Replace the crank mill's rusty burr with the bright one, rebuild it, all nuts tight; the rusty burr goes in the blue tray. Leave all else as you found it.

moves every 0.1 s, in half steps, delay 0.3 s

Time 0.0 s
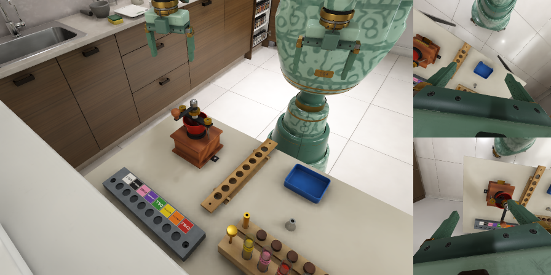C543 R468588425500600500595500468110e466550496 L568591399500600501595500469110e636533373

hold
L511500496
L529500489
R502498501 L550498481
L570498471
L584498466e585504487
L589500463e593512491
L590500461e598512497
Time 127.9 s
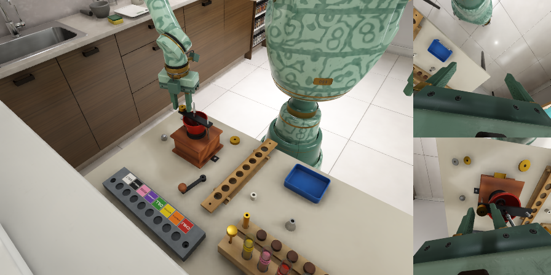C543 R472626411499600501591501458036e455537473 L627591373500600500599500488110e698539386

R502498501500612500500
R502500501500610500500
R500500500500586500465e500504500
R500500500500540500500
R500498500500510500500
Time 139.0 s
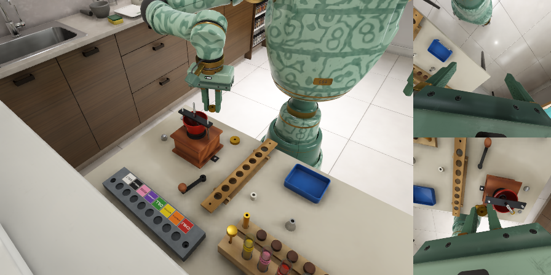C543 R501613386501600500406501535023e460568442 L627591373500600500599500488110e698539386

R576546437498538499500
R571558441498538499500
R564568446498540499500
R553582457498538499500
R541592466498538499500
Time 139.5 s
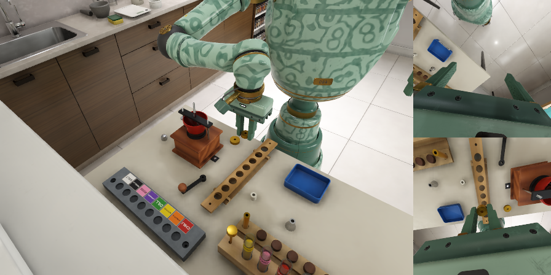C543 R523623368500600500424500565023e476579420 L627591373500600500599500488110e698539386

R526602480498534499500e548558504
R510604490498526499500e538554516
R501594498498514499500e528544519
R496578502
R495558504
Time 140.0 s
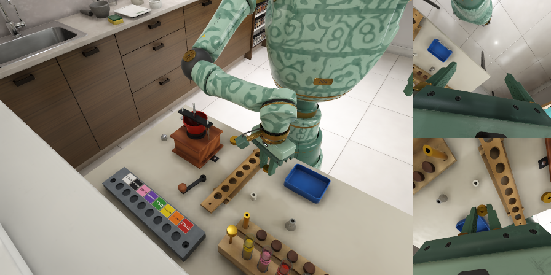C543 R535644358500600500447500585023e488591416 L627591372500600500599500488110e698539386

R496540502
R498520503
hold
R499502502
hold
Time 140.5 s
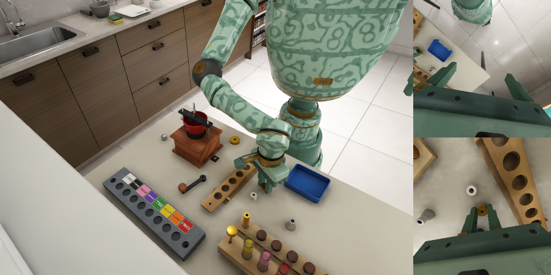C543 R535663358500600499452501588023e494599419 L627591373500600500599500488110e698539386

R499502502500500500513
hold
hold
hold
R500494500
R500478500
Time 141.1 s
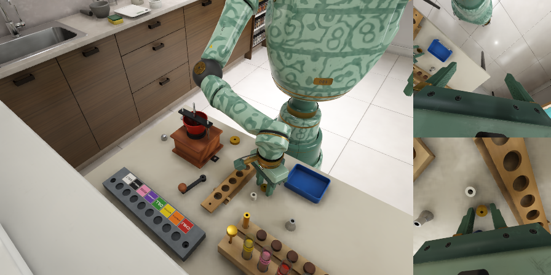C543 R535664358500600499452501588036e494599419 L627591372500600501599500488110e698539386

R499454502500502500500
R498428503502514501500
R494410508502528501500
R485398513502534501500
R477398520503536500500
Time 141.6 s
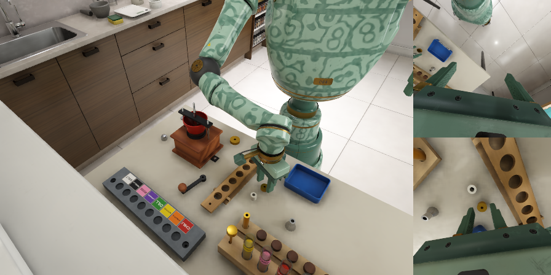C543 R535654358500600499456501590036e491595418 L627591373500600500599500488110e698539386

R467404530503538500500
R458412538502538501500
R449420547502538501500
R443428552503536500500
R435438556503536500500
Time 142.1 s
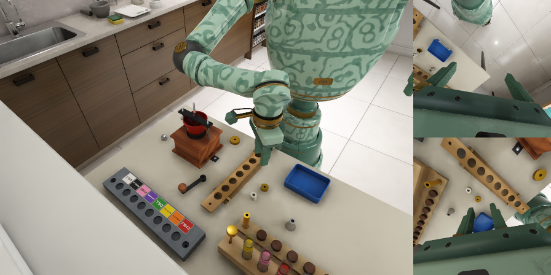C543 R529631363499600499485501599036e481584418 L627591372500600501599500488110e698539386

R428448561503538500500
R427456565503538500500
R426464567502538501500
R422472569502538501500
R420480567502538501500
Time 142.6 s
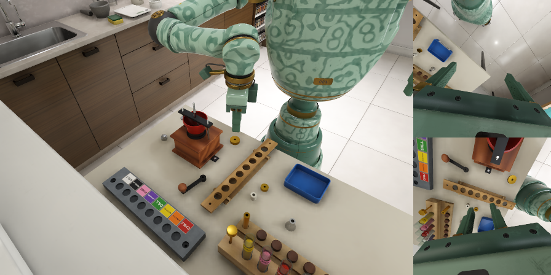C543 R511613378499600499520501598036e464568431 L627591372500600501599500488110e698539386

R424490566500536500500
R428498561500532500500
R442506549502526501500
R458518535503522500500
R477538520
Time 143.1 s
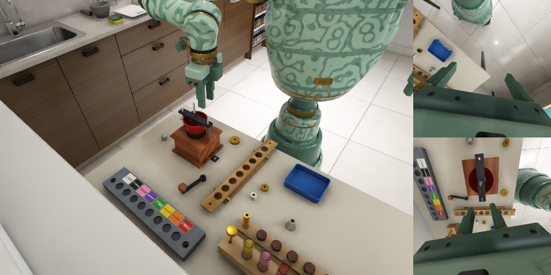C543 R488608397499600499555502584036e454550462 L627591373500600501599500488110e698539386

R492558507500504500500
R499566502
R500564500
R500550500
R500530500
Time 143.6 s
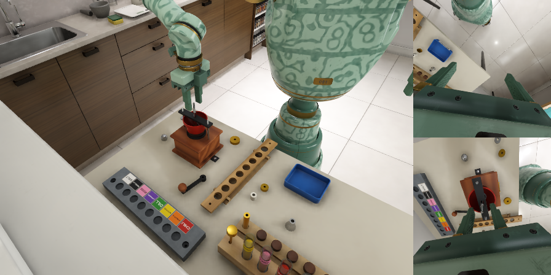C543 R482620402499600500563501578036e454548467 L627591373500600500599500488110e698539386

R500516500
R500506500500502500500
hold
hold
R502500501500500500465
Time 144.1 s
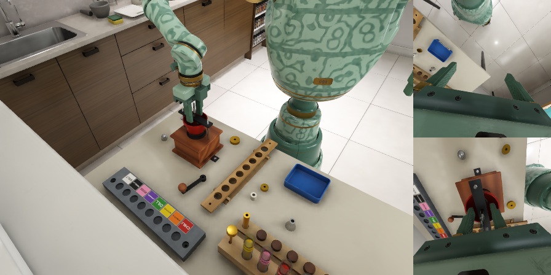C543 R482629402499600500563501577036e454550465 L627591373500600500599500488110e698539386

hold
hold
hold
hold
hold
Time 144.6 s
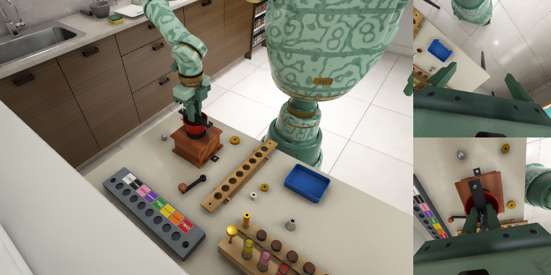C543 R482629402499600500564501577022e454551465 L627591373500600500599500488110e698539386

R500480500
R502458501
R500436503
R500426503
R499430502
R494446498500504500500
R468464493500512500500
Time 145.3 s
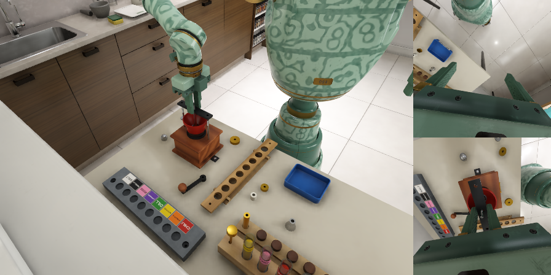C543 R482617402499600500564501577022e454546468 L627591373500600500599500488110e698539386

R440478489500520500500
R417496487500528500500
R405512485499532502500
R405528482499534502500
R409542483499534502500
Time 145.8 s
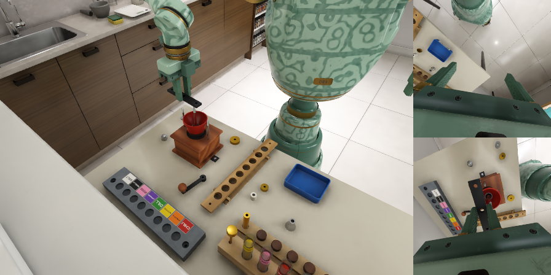C543 R471608400500600500574500567022e454543471 L627591373500600500599500488110e698539386

R417556487499532502500
R427568487499532502500
R442580491500534503500
R452590493500534503500
R465598496499534502500
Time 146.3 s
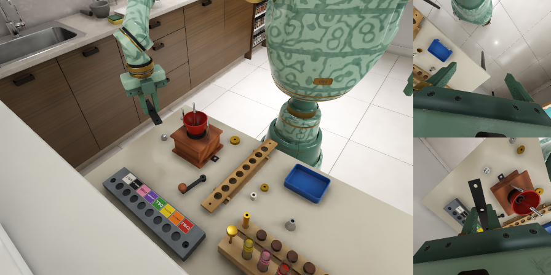C543 R447621396500600500591500541022e454548467 L627591373500600500599500488110e698539386

R477600497499532502500
R488600499499526502500
R496594499499518502500
R500584500
R502568501
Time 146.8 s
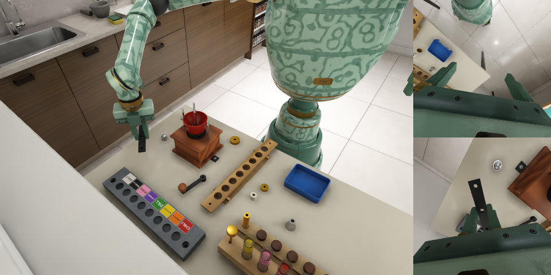C543 R439647395499600501599500513022e455560459 L627591373500600500599500488110e698539386

R502548501500500500500
R503532500
R503516500
hold
hold
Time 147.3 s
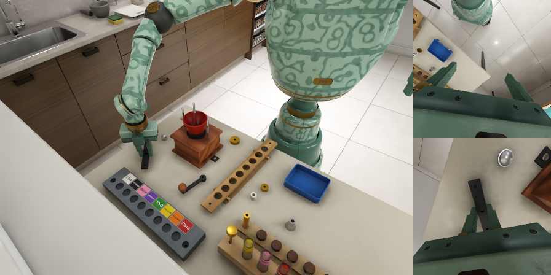C543 R439664395500600501600500509022e458569454 L627591373500600500599500488110e698539386

R502500501500500500514
hold
hold
hold
R499496502
R500478500
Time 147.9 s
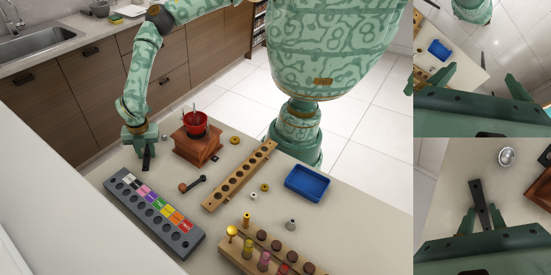C543 R439665395499600501600501509036e458570453 L627591373500600500599500488110e698539386

R502456501500496500500
R503430502499486502500
R507410500500476500500
R514400501500472500500
R520400503500470500500
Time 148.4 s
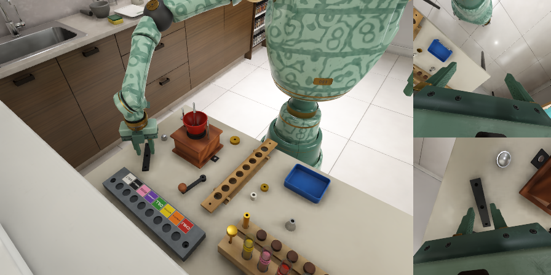C543 R439656395499600500599501513036e456564457 L627591372500600501599500488110e698539386

R531402506501470498500
R540404508501470498540
R551408509501470498540
R560416511501468498540
R571428512501468498524
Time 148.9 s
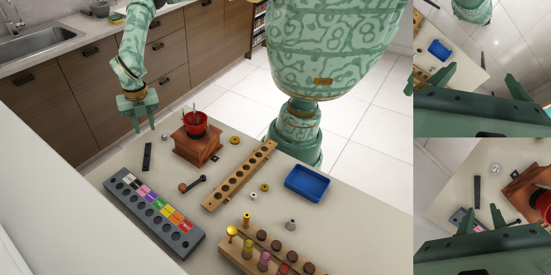C543 R444632396499600500593501537036e454553464 L627591373500600501599500488110e698539386

R582438515500470500500
R591452517501470498500
R592468518501472498500
R586486516501474498500
R576500513501476498500
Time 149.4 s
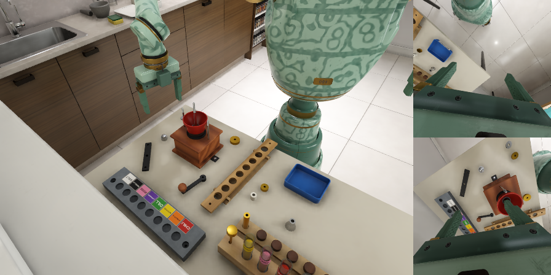C543 R465610399499600499577502564096e454543471 L627591373500600501599500488110e698539386

R554520509501484498500
R529538505501490498500
R513560503
R503574500
R500574500
